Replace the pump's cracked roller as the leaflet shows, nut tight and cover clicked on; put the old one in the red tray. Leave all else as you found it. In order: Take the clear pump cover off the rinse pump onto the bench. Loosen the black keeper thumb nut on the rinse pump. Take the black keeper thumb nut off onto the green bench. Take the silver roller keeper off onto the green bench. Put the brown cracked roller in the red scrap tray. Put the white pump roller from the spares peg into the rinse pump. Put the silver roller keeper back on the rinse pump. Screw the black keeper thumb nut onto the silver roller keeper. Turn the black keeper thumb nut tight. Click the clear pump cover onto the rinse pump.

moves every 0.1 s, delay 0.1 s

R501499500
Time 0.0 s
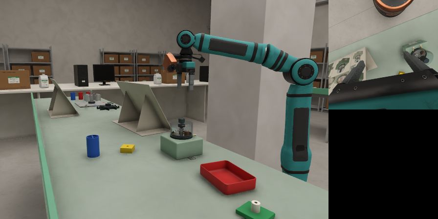C510 R525524539500600500538500408110

R501499496
R500500490500499500495
R498502477500498500500
R496504461500496500496
R493506445500494500500
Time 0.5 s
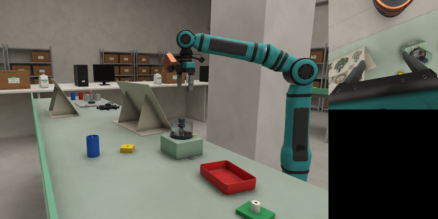C510 R525524537500600500539500408105

R491508432500493500496
R490510426500492501500
R489512423500492501496
R489514422499492501500
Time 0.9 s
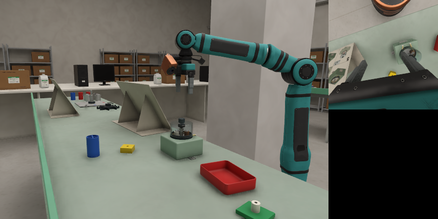C510 R523527518500600501545500411097

R489515423499492500497
R490517430499493500500
R492519441499494500500
R495522458
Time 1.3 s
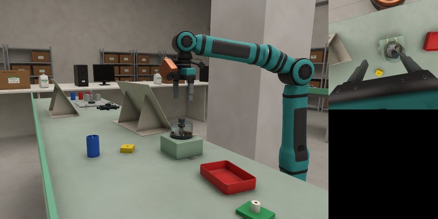C510 R519532495500600501552501415090

R498524476
R500519489
R501512497
hold
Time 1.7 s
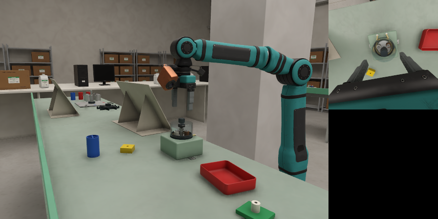C510 R518539484500600501555500417090

hold
R501499500500499500500
hold
hold
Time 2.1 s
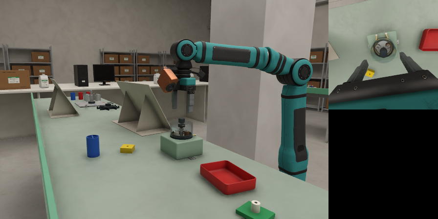C510 R518540484500600500556500417090

R501500500500500500482
R501504500500502501500
R500510500500503501471
R500514500500505500500
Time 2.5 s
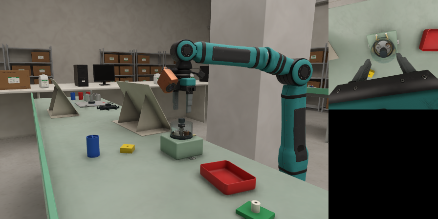C510 R518541484500600500555500417062

R500517500500505500492
R500518500500505500500
R501519500
R502518500
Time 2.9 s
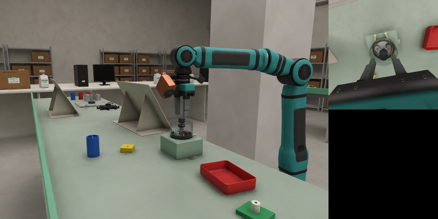C510 R517547484500600500551500414045

R501515500
R501510500
hold
R501501500
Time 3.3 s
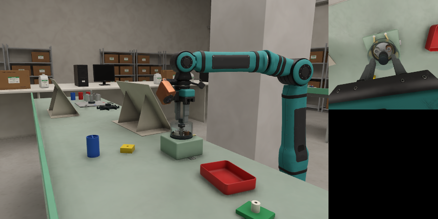C510 R518552484500600500550500413045

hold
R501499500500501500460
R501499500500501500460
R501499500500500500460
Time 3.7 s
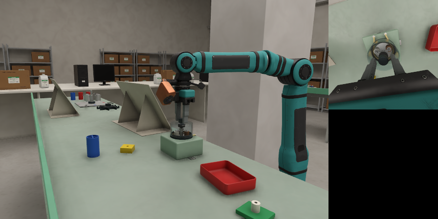C510 R518552484500600500550500413030

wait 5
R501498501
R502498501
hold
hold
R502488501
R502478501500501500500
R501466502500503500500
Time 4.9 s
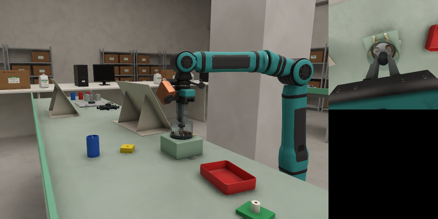C510 R518551484500600500550500413025

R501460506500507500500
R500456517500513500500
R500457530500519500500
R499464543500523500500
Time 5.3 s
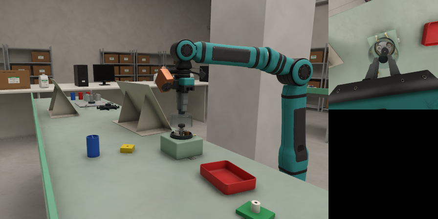C510 R518539486500600500542500409027

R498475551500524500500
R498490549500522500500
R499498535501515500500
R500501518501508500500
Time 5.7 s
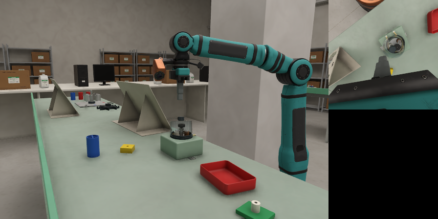C510 R517532501500600499519499402000

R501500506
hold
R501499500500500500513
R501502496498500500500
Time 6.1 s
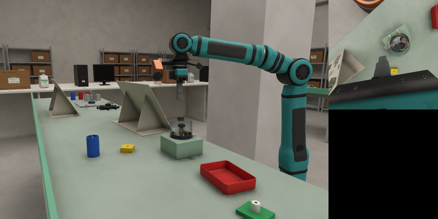C510 R516532504500600500514500401000

R501507491494501500529
R502515483490503499500
R503522477485504499521
R502525474483505498500
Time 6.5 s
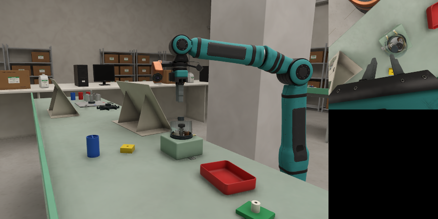C510 R516535501501600494513494401048

R502526475483504498500
R502520481487503499500
R502513489492502500500
hold
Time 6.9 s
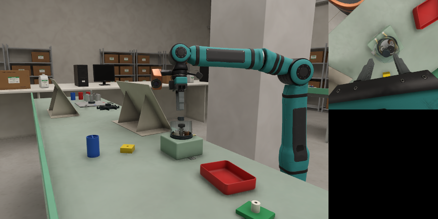C510 R517543493502597478508478403055

R501500499498501500500
hold
hold
R501499499500500500495
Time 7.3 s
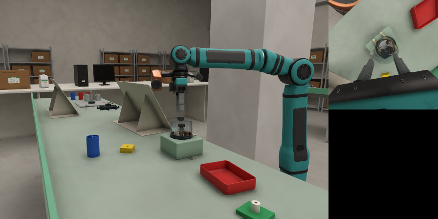C510 R517543493502597475507475403055

R502502497
R502505495501500501491
R503507494
R503509493501500502500
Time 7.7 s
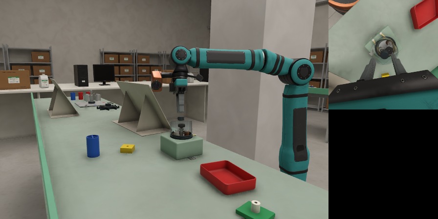C510 R517544492502597475508475403045

R503511493
R502512494
R501512496
R501511497
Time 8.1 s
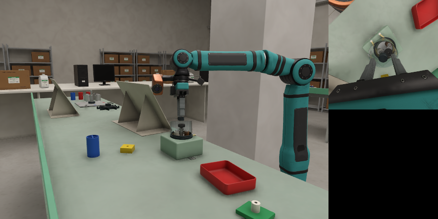C510 R517548490500597476508476403045

R501508498
hold
hold
hold
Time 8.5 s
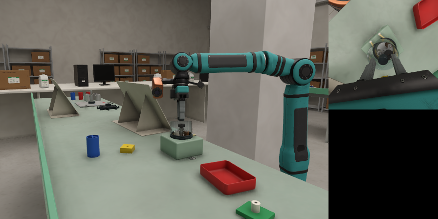C510 R517551489500597476508476403045

R501499500500500500460
R501499500500500500460
R501499500500500500466
hold
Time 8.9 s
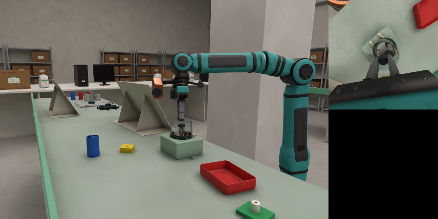C510 R517551489500597476508476403025

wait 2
R501489500
R501479500
R501467501500501500500
R502459502501503500500
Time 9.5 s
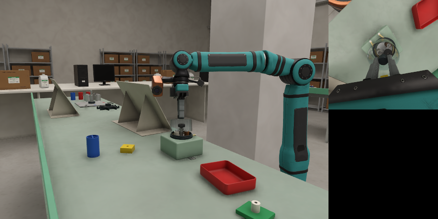C510 R517548489500597476508476403025

R501450508503507499500
R500444516505510499500
R499448528505513498500
R498460539505513498500
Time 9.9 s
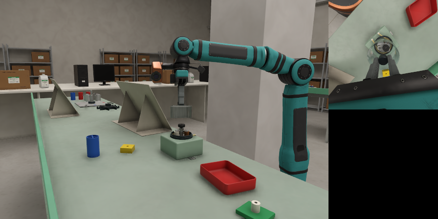C510 R517533492499598479501479402025

R498484548506513498500
R498507551506513498500
R498531547507514498500
R499548541507515499500
